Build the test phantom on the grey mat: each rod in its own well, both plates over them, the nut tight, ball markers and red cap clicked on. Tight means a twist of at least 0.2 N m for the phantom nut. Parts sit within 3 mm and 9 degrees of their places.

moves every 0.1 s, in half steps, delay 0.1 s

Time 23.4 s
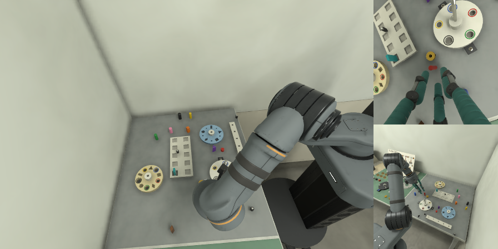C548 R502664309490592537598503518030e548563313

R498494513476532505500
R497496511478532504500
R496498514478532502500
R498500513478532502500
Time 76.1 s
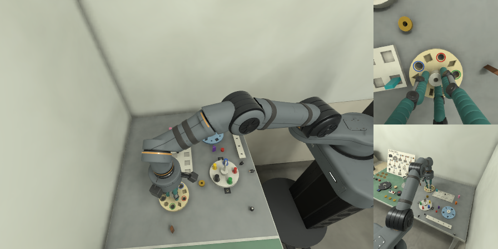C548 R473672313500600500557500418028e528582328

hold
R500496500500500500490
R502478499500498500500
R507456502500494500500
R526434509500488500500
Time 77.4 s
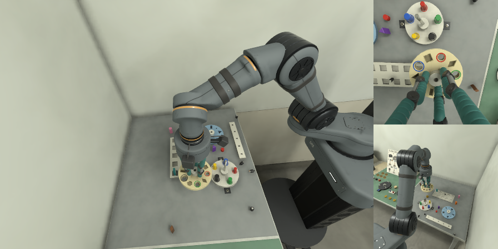C548 R501642324498600500575501434028e558549343

R594472535501484496500
R589486534501484498500
R580500531501486498500
R556516521501488496500
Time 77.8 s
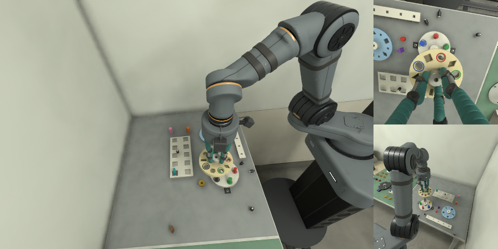C548 R520637332498600500582501443028e574542351

R530524510501492496500
R509518504
hold
hold
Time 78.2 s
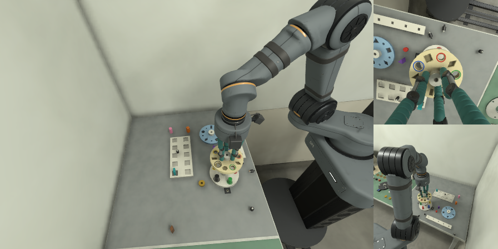C548 R525641334500600500585500447028e575542351

hold
R500504500499498502500e501504510
R500510500499496502500
R501510502
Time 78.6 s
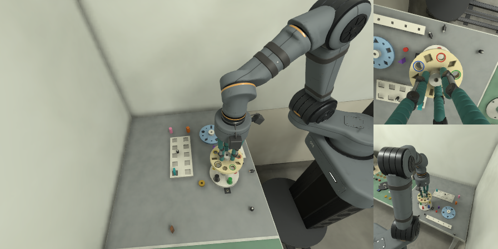C548 R525642334500600500586501448028e575542353

R500508500
R500510500
R502510499
R501506502
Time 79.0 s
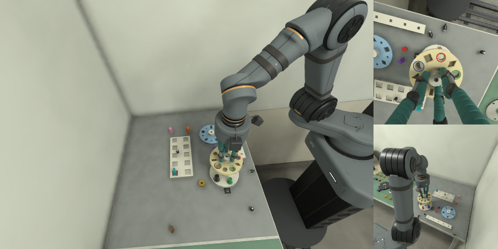C548 R525644334499600500586500449028e575542353

R500502500
hold
hold
R500506500
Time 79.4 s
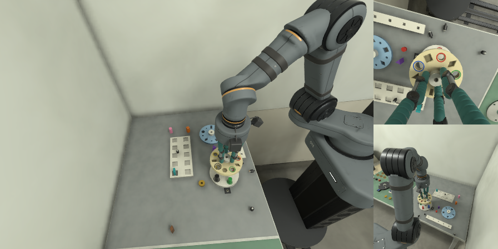C548 R525645334499600500586500449028e574543353

R500514500
R500518500
R500516500
R500516500
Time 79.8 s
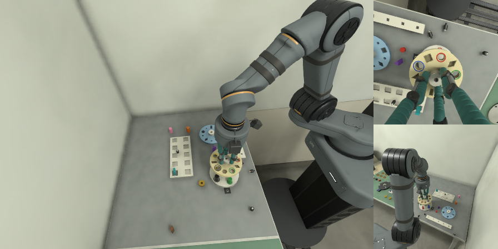C548 R525648334499600500586500449028e573543352

R502516501
R500516500
R500516500
R500516500
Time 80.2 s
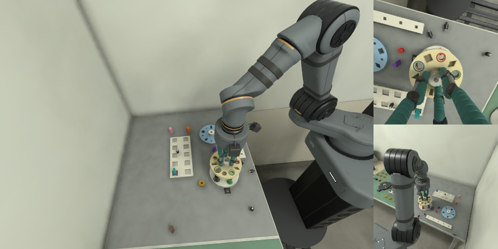C548 R525652334499600500586500449028e571544351

R501516502
R501516502
R501516502
R500516500
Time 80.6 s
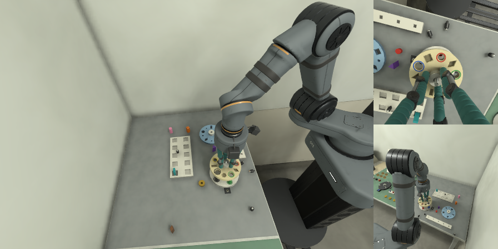C548 R525656334499600500586500449028e569545351

R500518500
R500516500
R501514502
R502512501
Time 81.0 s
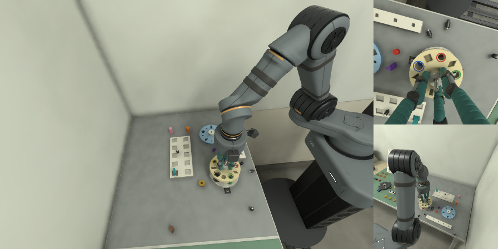C548 R525660334499600500586500449028e567546350

R500512500
R500514500
R500516500
hold
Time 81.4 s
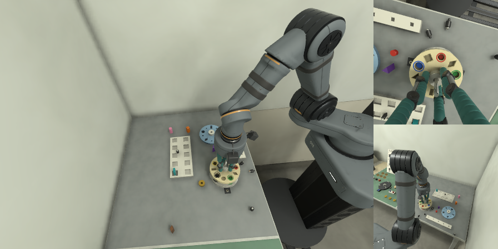C548 R525663334499600500586501449028e565548349

R501502502
hold
hold
R500500500500500500510
R500500500500500500509
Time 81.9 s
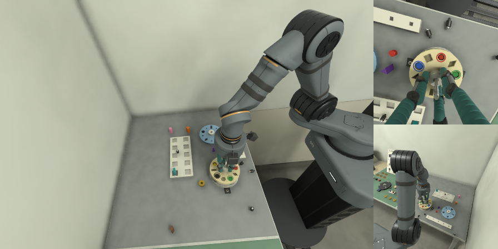C548 R525663334499600500586501449028e565548349

hold
hold
R500490500
R500470500
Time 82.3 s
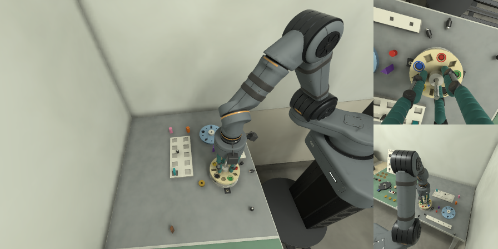C548 R525663334499600500586501449037e565547350

R500448500500502500500
R501434502500506500500
R499420502499510498500
R495404504499516498500
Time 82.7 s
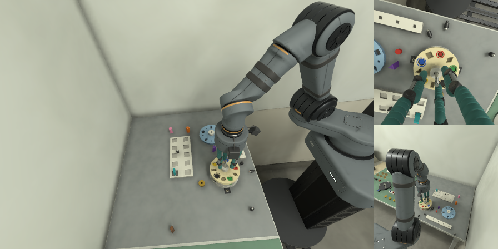C548 R526651335499600499584501446037e573543352

R489396512502520499491
R484396523502522499500
R481412541501520498500
R477438565501520498500
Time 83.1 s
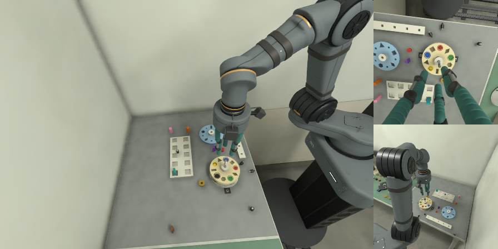C548 R523629338499600499576501435028e578541355

R477472586501520498500
R484510594499520498500
R491546584500520500500
R494576566502520499500
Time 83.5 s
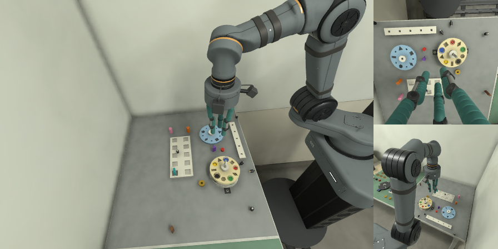C548 R519626355500600499566499425028e576542362

R498598542502520499500
R497608526501522502500
R500608513501520502500
R500602506501518502500
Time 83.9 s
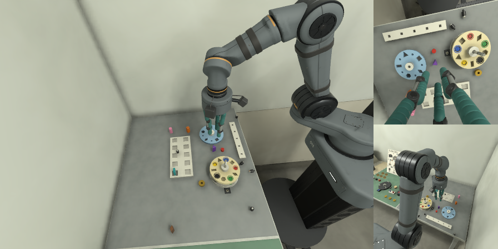C548 R518647364501600500553499415028e568546365

R500588500501516502500
R499566498501514502500
R499540498501508502500
R502516499
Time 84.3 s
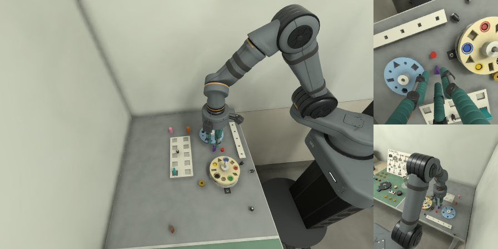C548 R518664364501600500543500410028e560550365

hold
R500500500
hold
R498504499500504500500
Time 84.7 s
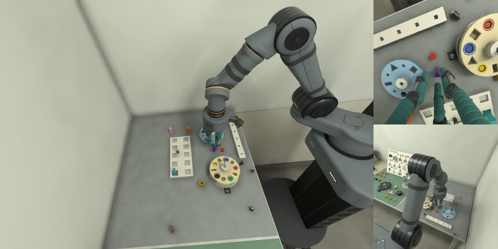C548 R518665364500600500543500410028e560550365

R497508497500512500500
R499514496500516500500
R499518498500514500500
R500522500500508500500
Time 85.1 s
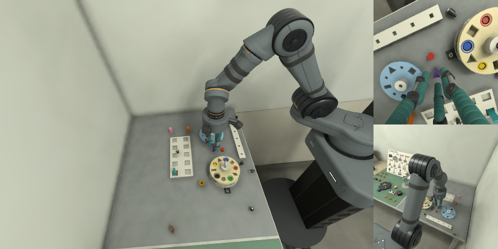C548 R518667364500600500535500406028e558551364

R500524500500504500500
R500518500
R500508500
hold
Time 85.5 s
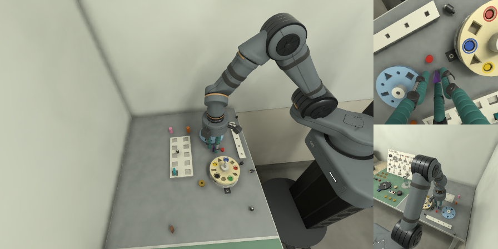C548 R518671364500600500532500405028e556553364

hold
R500500500500500500479
hold
hold
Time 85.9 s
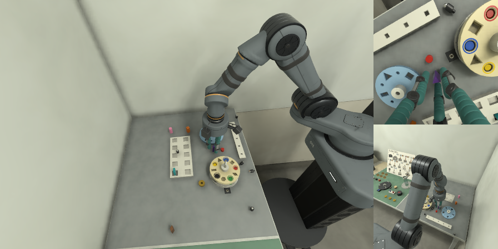C548 R518672364500600500532500405024e556553364

hold
hold
hold
hold
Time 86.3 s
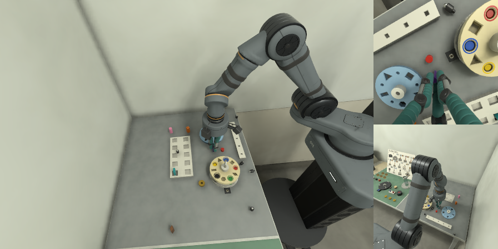C548 R518672364500600500532500405009e556553364

hold
R499488498
R501468496
R503448480500498500500
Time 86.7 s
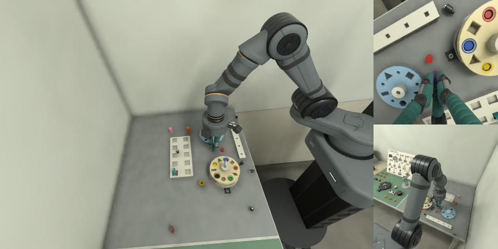C548 R518668363500600500533500405009e558552364

R508438456
R512442434500498500500
R515460423500496500500e530484466
R513482430
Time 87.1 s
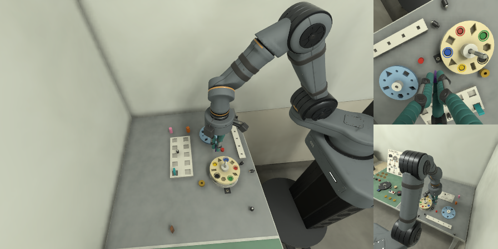C548 R520657351499600500535500406009e566546358

R509502454
R505510474
R501508489
hold
